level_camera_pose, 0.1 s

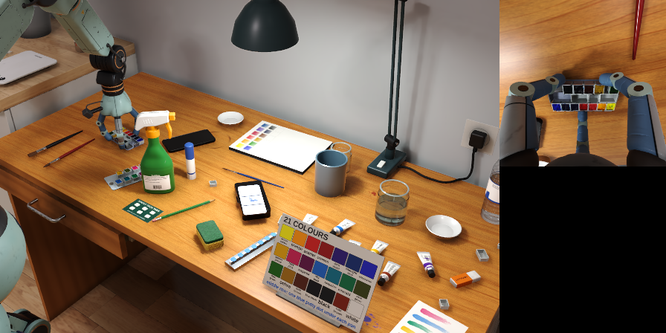R -388 850 1429, 0 100 0, -24 0 97, 67, tips 0 -39 146, 33 18 146, -42 24 146. Base. Camera 1615, -1 56 83, 100 1 0
R403713607500600500476500597067t500500500i500500500m500500500 B500500500

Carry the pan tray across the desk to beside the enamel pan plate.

R403713607500600500476500597052t500503499i495502499m511493498
